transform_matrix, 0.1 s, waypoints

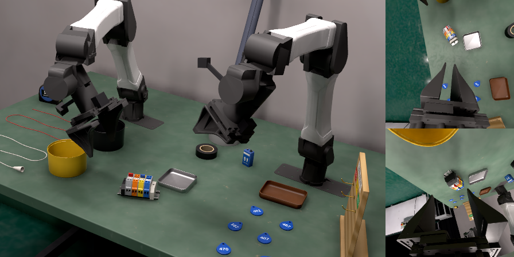R 434 -120 115, -10 55 -83, -99 2 14, 75. L 389 123 220, 10 -49 -87, -93 28 -26, 17. Camera 1333 637 740, -78 -44 -44, -52 85 8
right matrix: -0.092 -0.990 -0.105 0.434 -0.834 0.019 0.552 -0.120 -0.545 0.138 -0.827 0.115; gripper: 0.075
left matrix: -0.366 -0.926 0.095 0.389 -0.826 0.276 -0.491 0.123 0.428 -0.259 -0.866 0.220; gripper: 0.017

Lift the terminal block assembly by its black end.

right matrix: 0.090 -0.980 -0.178 0.438 -0.788 -0.180 0.589 -0.097 -0.609 0.088 -0.788 0.106
left matrix: -0.229 -0.969 0.096 0.385 -0.824 0.140 -0.549 0.106 0.518 -0.205 -0.831 0.240
